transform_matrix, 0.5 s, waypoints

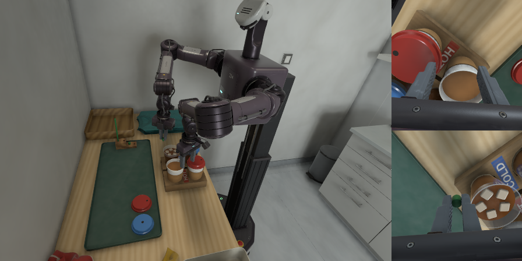R 403 -106 172, 1 0 -100, -86 51 -1, 12. L 318 113 179, 0 0 -100, 83 55 0, 56. Base. Camera 515 817 838, -25 -80 -55, -97 24 9
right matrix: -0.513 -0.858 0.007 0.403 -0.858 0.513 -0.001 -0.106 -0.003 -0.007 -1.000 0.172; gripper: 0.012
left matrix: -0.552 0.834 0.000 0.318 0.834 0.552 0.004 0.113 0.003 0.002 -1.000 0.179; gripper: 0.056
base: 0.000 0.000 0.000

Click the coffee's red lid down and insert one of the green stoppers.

right matrix: -0.058 -0.998 0.003 0.276 -0.998 0.058 0.000 0.029 0.000 -0.003 -1.000 0.205; gripper: 0.008
left matrix: -0.663 0.749 0.000 0.465 0.749 0.663 -0.001 0.228 -0.001 -0.001 -1.000 0.131
base: 0.000 0.000 0.001
